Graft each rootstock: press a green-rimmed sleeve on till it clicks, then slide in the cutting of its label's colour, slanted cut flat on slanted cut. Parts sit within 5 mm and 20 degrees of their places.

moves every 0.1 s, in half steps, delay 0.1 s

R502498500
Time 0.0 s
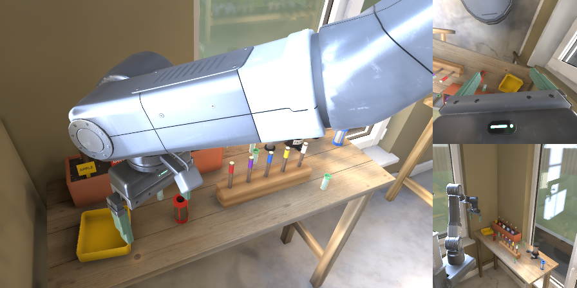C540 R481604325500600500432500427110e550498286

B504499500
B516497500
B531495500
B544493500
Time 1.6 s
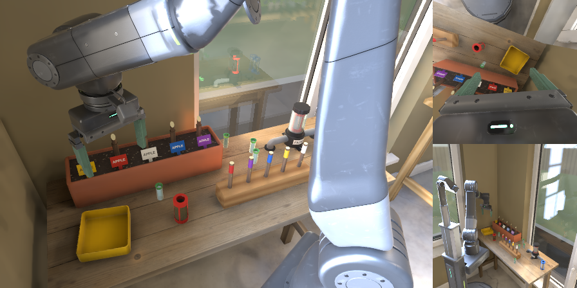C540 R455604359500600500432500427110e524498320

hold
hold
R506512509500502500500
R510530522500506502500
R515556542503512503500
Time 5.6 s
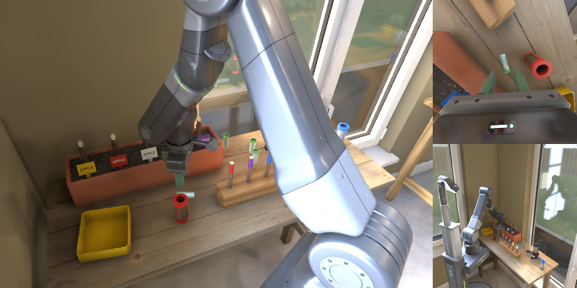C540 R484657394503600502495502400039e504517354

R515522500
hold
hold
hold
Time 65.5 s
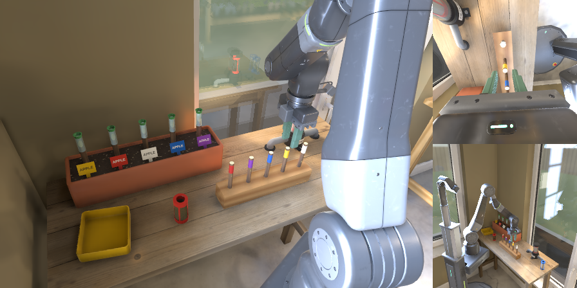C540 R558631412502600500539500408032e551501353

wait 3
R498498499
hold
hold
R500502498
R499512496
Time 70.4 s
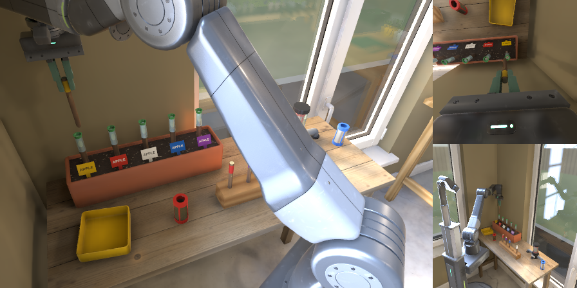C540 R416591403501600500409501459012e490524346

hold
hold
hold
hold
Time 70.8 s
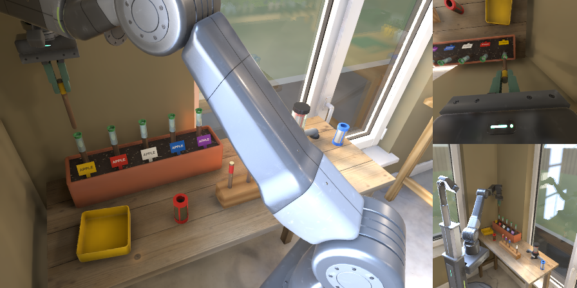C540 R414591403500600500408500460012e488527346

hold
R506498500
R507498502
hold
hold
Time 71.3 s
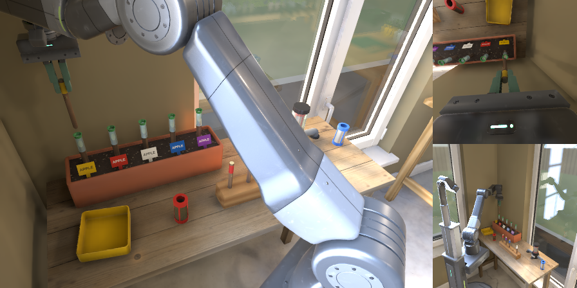C540 R415591404500600500408500460012e488526346

hold
R501510498
R501524496498500500500
R501534496
R502536500
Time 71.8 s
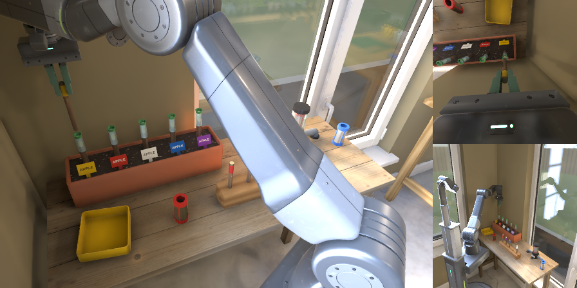C540 R415594403500600500408500460012e488527347

R503530497
R503526497
R503524497
R504522499
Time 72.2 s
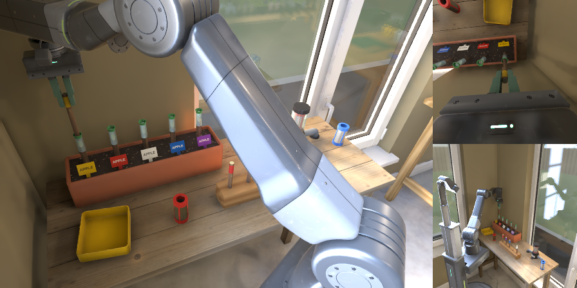C540 R415601403500600500408500460012e487527347

R502518500
R502514500
R502510500
R502506500
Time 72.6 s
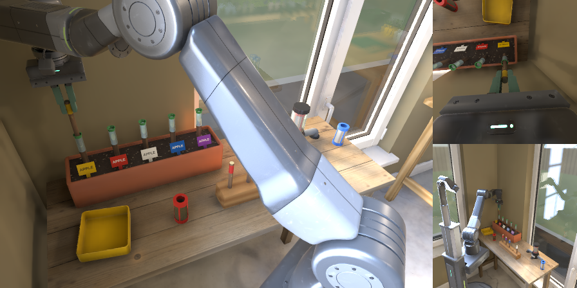C540 R415606403500600500408500460012e487528347

hold
hold
R502498500
hold
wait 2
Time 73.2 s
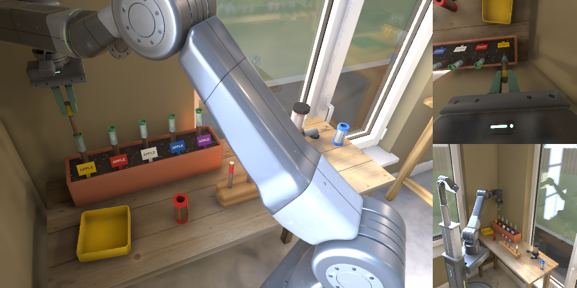C540 R415606403500600500408500460012e486528347

R502498500500500500518
hold
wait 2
R504492499
R504478499
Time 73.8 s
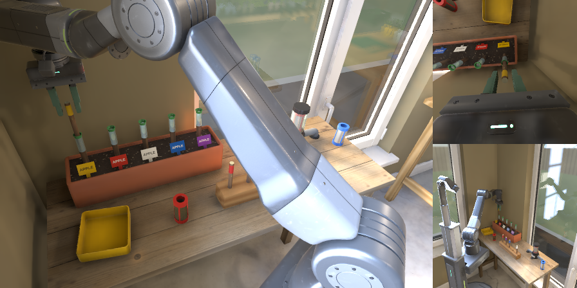C540 R415606403500600499408500460030e486528347

R510458500
R528436497
R558440494
R595478491
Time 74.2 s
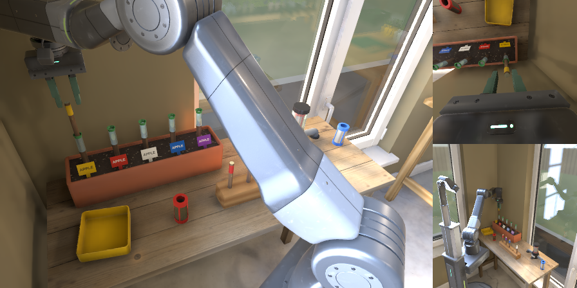C540 R417598403500600499408500460030e489525346

R621520490
R630540490
R629544488
R627546489
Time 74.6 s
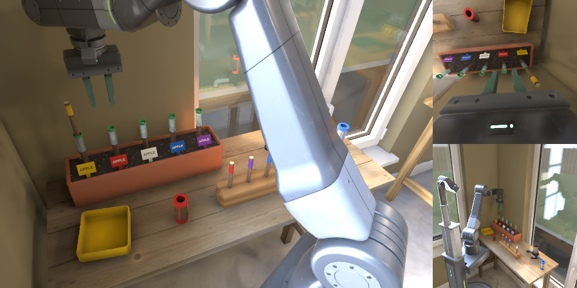C540 R440599401500600500408499460030e506511342

R627544489500502498500
R627544489
R627546489
R627546489
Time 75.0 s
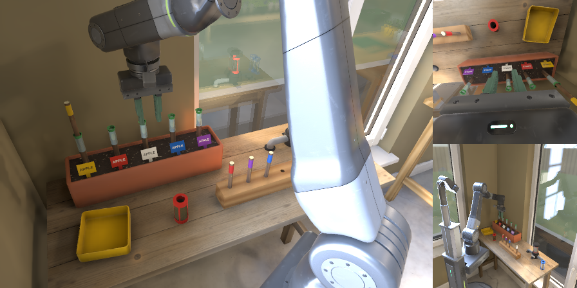C540 R468609398500600499408500461030e520503339

R627544489
R627544487498500499500
R623546488
R613546490
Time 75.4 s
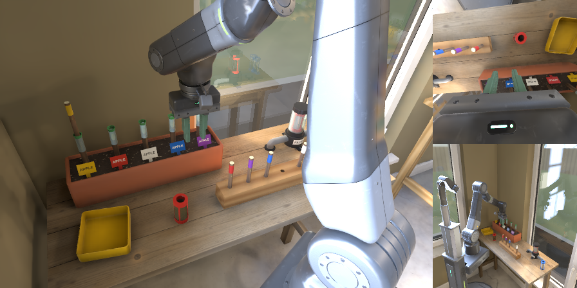C540 R495620396500600498408499461030e531499338

R595542491
R562536493
R534526496
R514512499
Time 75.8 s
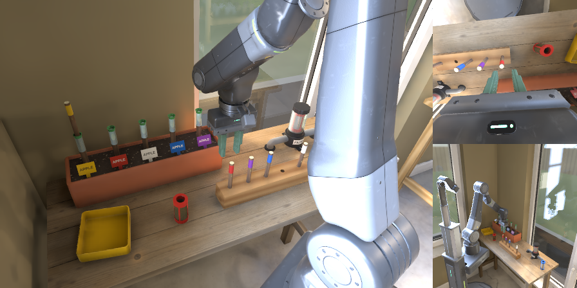C540 R515629394500600498408499461030e536499341

hold
R500500500502502500500
hold
R500498498500500500500
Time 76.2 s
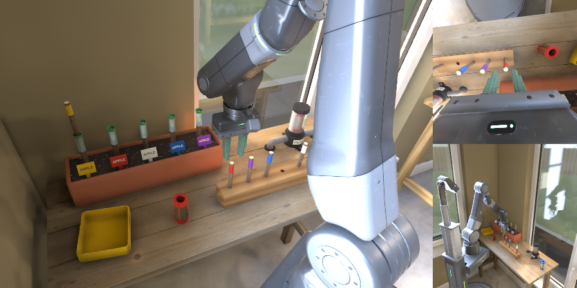C540 R517631394500600498408500461030e535499342

R500504498
R500516498
R499532496
R499544496
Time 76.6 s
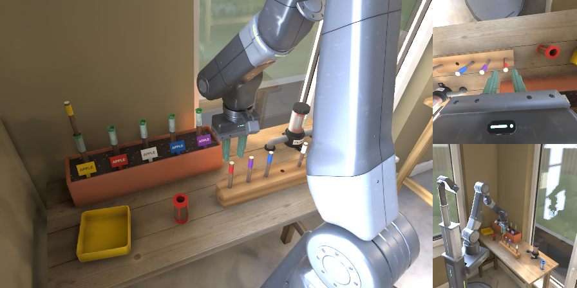C540 R517633394500600498408500461030e534500343

R500548498500500500494
R500540498
R501526498
R501512498
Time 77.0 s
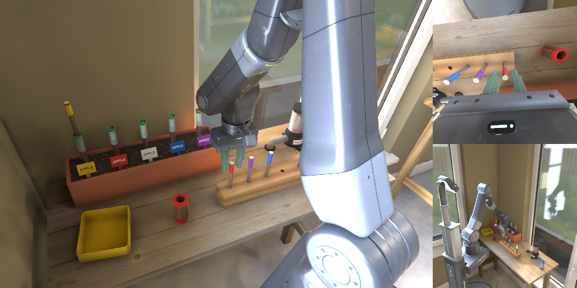C540 R517642394501600498408500461030e529504350

hold
hold
R500498498500500500486
hold
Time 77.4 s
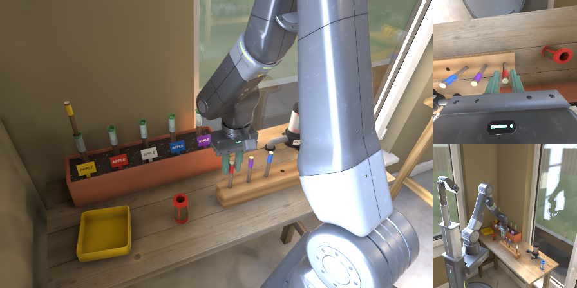C540 R517644394500600498408500461024e528504351

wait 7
R500500498
hold
hold
R500480498
R500456498
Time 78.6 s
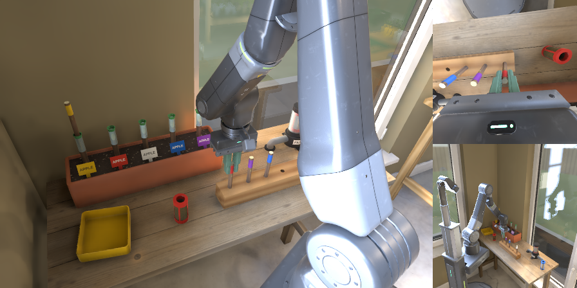C540 R516643394501600498408500461012e528504351

R500422498
R490400500
R452404508
R410420518
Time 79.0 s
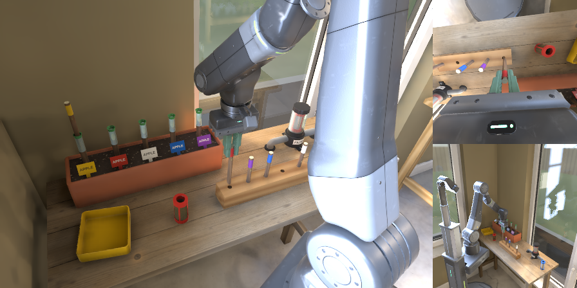C540 R514626394500600499408500461012e536498340

R383436525
R377444527500498500500
R377448527
R379448526502500501500
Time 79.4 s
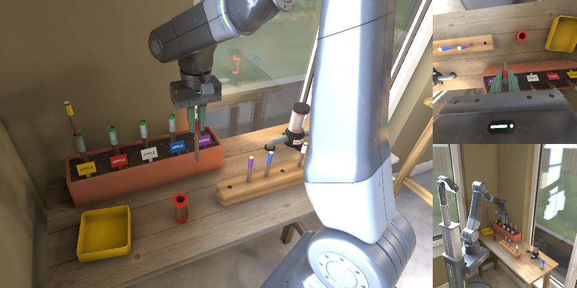C540 R489612400501600499408500460012e531499337

R378448524
R378446524
R377446527500498502500
R379448526
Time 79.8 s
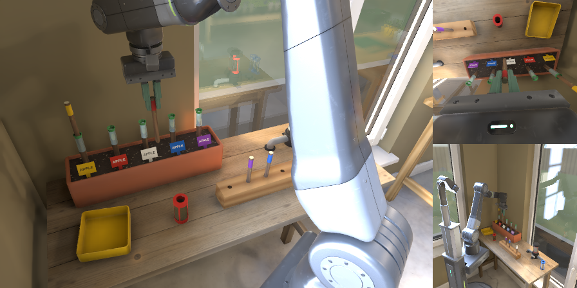C540 R462601406501600500408501460012e519504341

R386452524
R398460521
R423478515
R453494510
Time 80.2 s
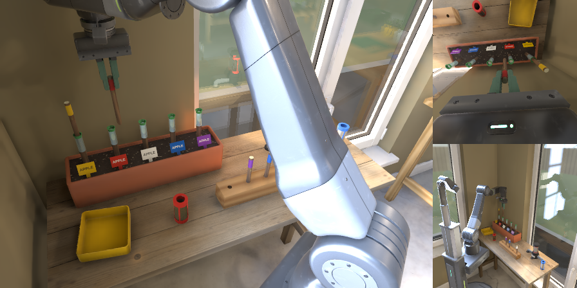C540 R438591411501600500408501460012e505513347

R479500505
hold
hold
R504498499500500502500
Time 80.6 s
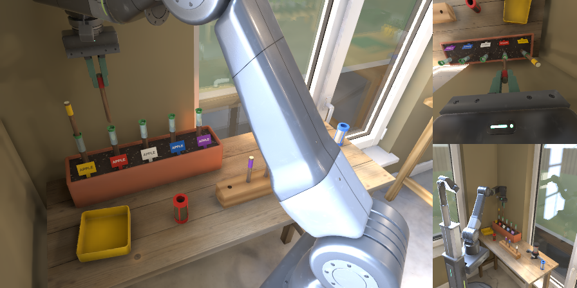C540 R434592412500600500408500460012e500518349

hold
hold
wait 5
R502512500
R502524500502500500500
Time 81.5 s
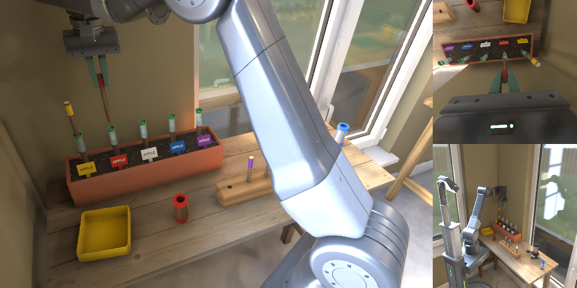C540 R434592412500600500408500460012e500517348

R501534498
R501534498
R501532498
R503528497
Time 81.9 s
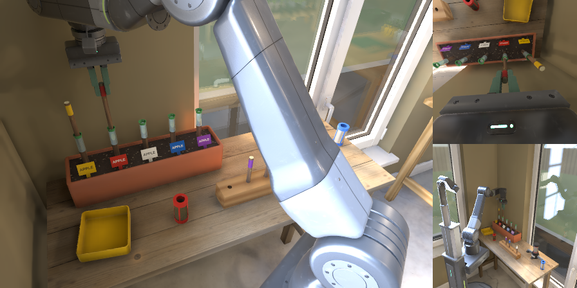C540 R434598412500600501408500460012e499518349

R503524497
R503520497
R502516500
R502514500
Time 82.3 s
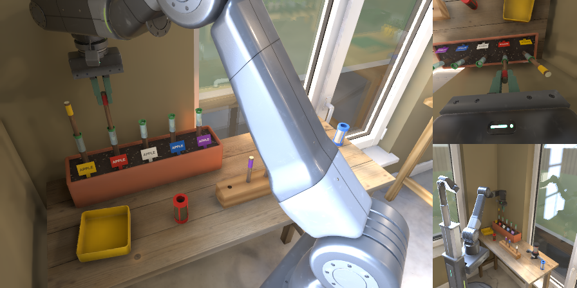C540 R434604411500600501408500460012e498519349

R502510500
R502506500
R502504500
hold
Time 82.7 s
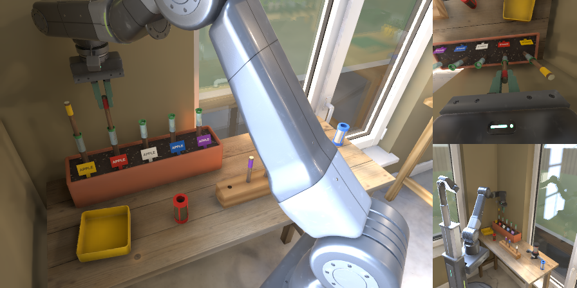C540 R434606411500600501408500460012e498520350

hold
R502498500
hold
hold
hold
R502498500500500500518
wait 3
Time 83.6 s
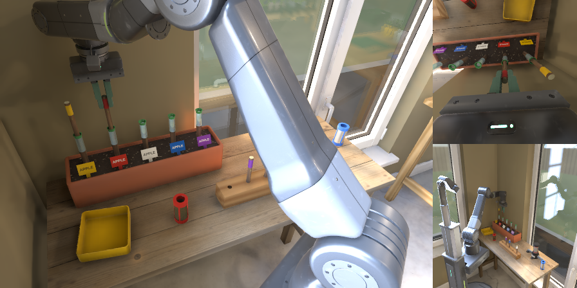C540 R434606412500600500408500460012e498520350

hold
hold
R501494498
R501480498
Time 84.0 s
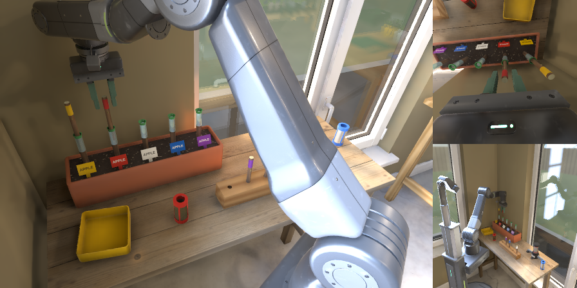C540 R434606412500600500408500460030e498520350

R508460498
R520434499500506500500
R546432501500518500500
R585466503500536500500
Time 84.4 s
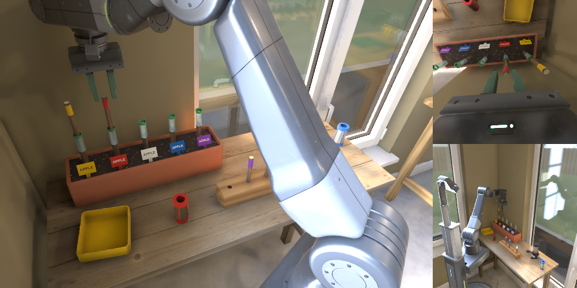C540 R436598411500600500408500461030e501517348

R616504504498554500500
R627522505498566500500
R625530504500574500500
R618532503500578500500
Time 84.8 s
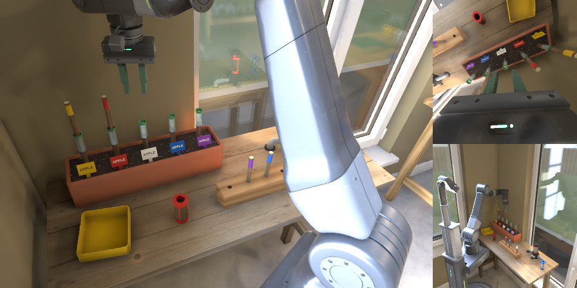C540 R458596412500600500400500497030e515508345

R614530503500580500500
R610528503500582500500
R606526502500582498500
R602526503498580499500
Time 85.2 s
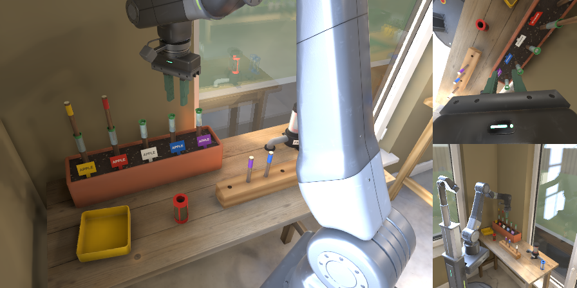C540 R483603413499600500416499555030e527502343

R600526504500580500500
R599526502500582500500
R599526502500582500500
R600526504500580500500
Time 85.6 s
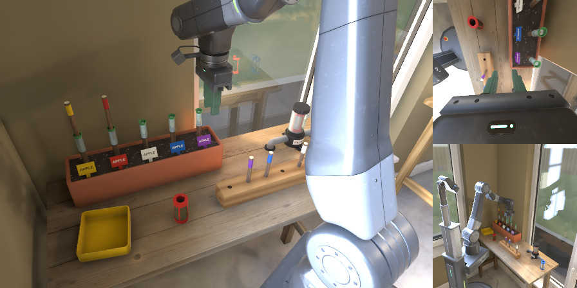C540 R504609414499600499463500593030e535500343

R601526502500580500500
R603526501500582500500
R606528502500582500500
R610530503500580498500
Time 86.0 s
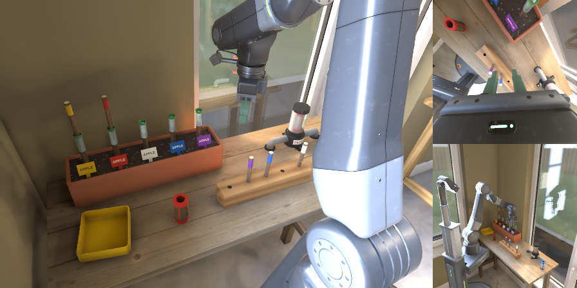C540 R526615415498600500523501597030e542499345

R616532504501578498500
R621532505501576498500
R618532503500568500500
R608534504500556500500
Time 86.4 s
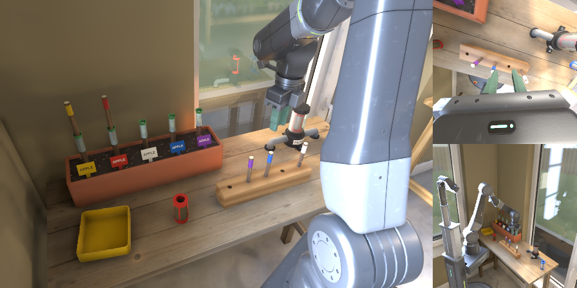C540 R551622416498600501574500567030e550499349

R589532502501542498500
R560530501501524498500
R531522501500510498500
R510510500
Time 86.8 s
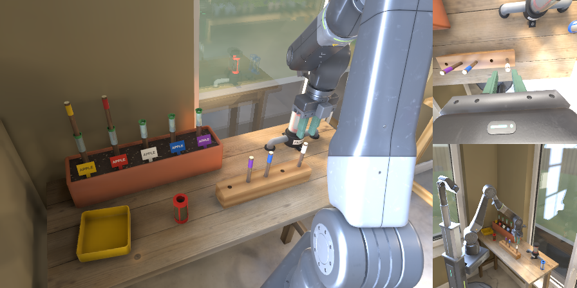C540 R571629417499600502592501540030e557502356

R502502500
R500498498502500500500
hold
hold
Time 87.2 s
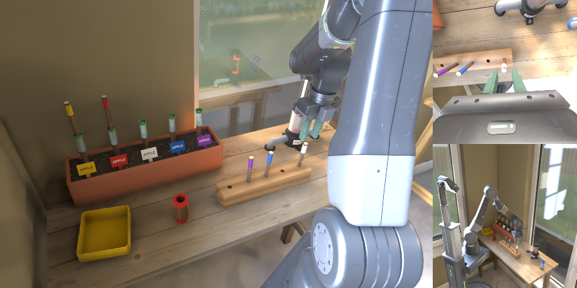C540 R572631417499600501592500539030e558503357

hold
hold
R497500497
R495500497
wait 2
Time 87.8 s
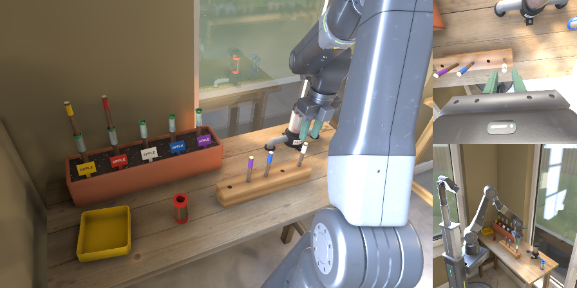C540 R572631417499600502592500539030e557503357

R499512496
R499528496
R499542496
R500546498500500500494
